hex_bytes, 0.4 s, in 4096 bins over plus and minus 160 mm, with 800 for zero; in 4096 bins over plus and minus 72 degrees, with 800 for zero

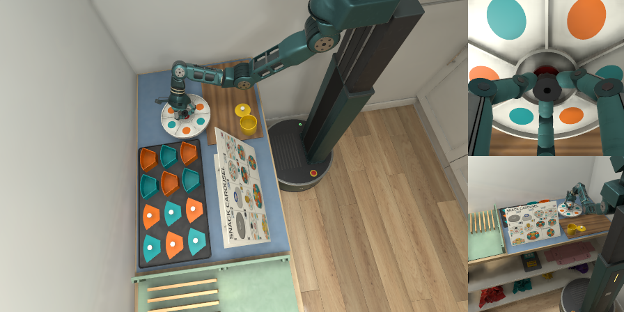R -304 1061 648, -1 100 1, 41 -1 91, 26, tips 0 -20 151, 19 11 151, -18 11 151. Base. Camera 1117, -6 93 37, 100 6 0

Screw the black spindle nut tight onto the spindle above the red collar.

8047F88018067FCC79EC98007D382484C82683F7B882383E800800800
